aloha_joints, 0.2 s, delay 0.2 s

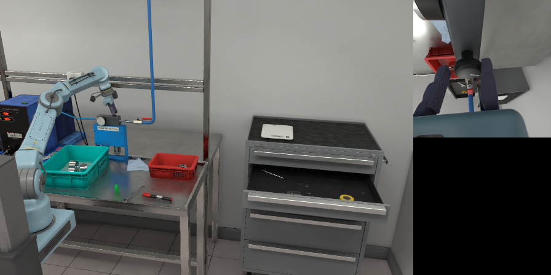R joints -19 58 -69 45 11 103 18, 732 -70 351, 14 -25 -96, 96 27 7, 44. Torso joints 502. Base. Camera -1007 -864 899, 92 16 -35, 17 -98 1
[-0.325, 1.006, -1.206, 0.792, 0.183, 1.806, 0.317, 0.62, 0.502, 0.000, 0.000, 0.000]

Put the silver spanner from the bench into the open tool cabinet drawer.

[-0.316, 0.963, -1.196, 0.783, 0.155, 1.843, 0.284, 0.69, 0.502, 0.000, 0.000, 0.000]
